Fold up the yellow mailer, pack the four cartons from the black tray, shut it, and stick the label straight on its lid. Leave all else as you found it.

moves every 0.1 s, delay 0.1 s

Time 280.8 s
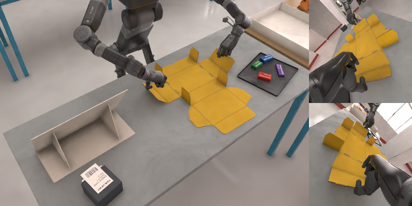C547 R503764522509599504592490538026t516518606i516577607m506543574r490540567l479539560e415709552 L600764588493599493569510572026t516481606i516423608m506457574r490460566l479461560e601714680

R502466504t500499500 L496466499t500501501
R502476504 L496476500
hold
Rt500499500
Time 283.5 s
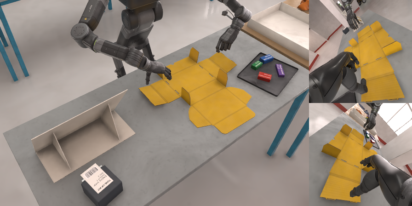C547 R504752526509600503591490540089t515494624i521598627m504598625r487600622l472600604e412705551 L594753584493600493569510571036t516488613i515417615m506457574r490460566l479461560e602711678

R501497534497496501500t500512500i500493499m500488500r500489500l500494503 L454499469502502498500t500517505i500485503
R502496534497495501500t500513500i500489500m500488500r500489500l500492503e493497501 L455499469502502498500t502513501i501487499
R502497534496495500500t500513500i500488500m500488500r500488500l500490502e495496500 L456499470502502498500t500508499
R502496533496496500500t500511500i500488500m500490500r500488500l500488501 L456499470502502497500i500497499
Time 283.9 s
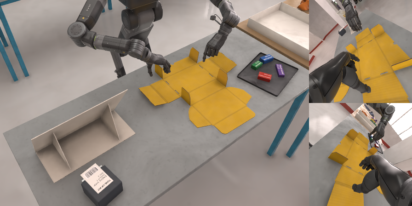C547 R505751538508600498589493545063t515508624i521588625m504585625r487587622l472593608e408704552 L578753573496600496571506570063t515506624i515399625m506457574r490460566l479461560e598714664

R502496534496496500500t500502500i500495500m500495500r500495500l500489500 L458505472502502498500t499502499
R502497534496495501500t500502500i500495500m500497500r500495500l500492499 L464514476501501498500
R502498533497495501500i500498500m500499500 L476529484501501499500
R502498533497495500500t501516497i500491499m500495499l500498500 L489541493
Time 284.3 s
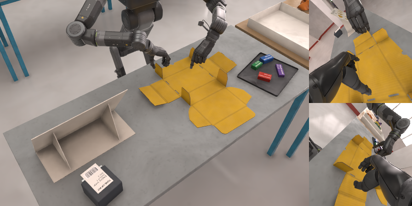C547 R506750552508599492586497552041t515519624i521575625m504574625r487575622l472577609e407704552 L559756560500600500574500568070t515512623i515397624m506457574r490460566l479461560e591716650

R502503529497496500500t500501500i500499500m500499500 L497545499
R502510519t500498500 L500537502
R501516509499499500500 L500527502
R500519503 L501520502
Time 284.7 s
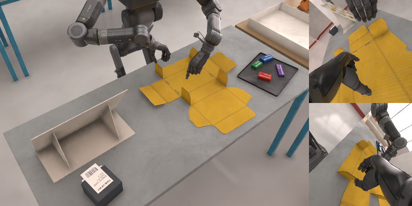C547 R507752563508599489583500556033t515524624i521572625m504571625r487573622l472575609e408706553 L556772558500600501574500567071t515512623i515397624m506457574r490460566l479461560e585722648

R500515501 L500516501
L500515501
L500512501
hold
